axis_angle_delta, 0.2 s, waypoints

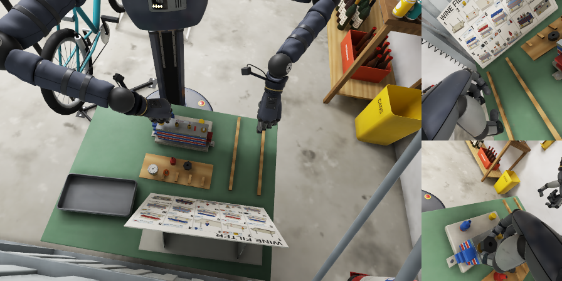R 402 -82 941, 0 0 -100, -26 97 0, 16, tips 15 25 124, 15 67 125, 7 45 63, -10 43 56, -22 42 51. L 491 262 952, 0 0 -100, -94 34 0, 17, tips 17 -24 106, 17 -69 107, 6 -43 74, -9 -40 66, -22 -39 59. Camera 892 -66 1751, -41 16 -90, 21 97 8

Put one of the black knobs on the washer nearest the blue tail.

right position: 0.0 0.0 -0.6; rotation: 0.82 -0.15 -0.55 0.1; gripper: 0.1; thumb: 0.2 1.7 -0.5; index: 0.2 -1.6 -0.5; middle: 0.0 0.0 0.0; ring: 0.0 0.0 0.0; little: 0.1 0.0 0.0
left position: 0.0 0.0 0.0; gripper: 1.8; thumb: 0.0 0.0 0.0; index: 0.0 0.0 0.0; middle: 0.0 0.0 -0.1; ring: 0.0 0.0 0.0; little: 0.0 0.0 0.0
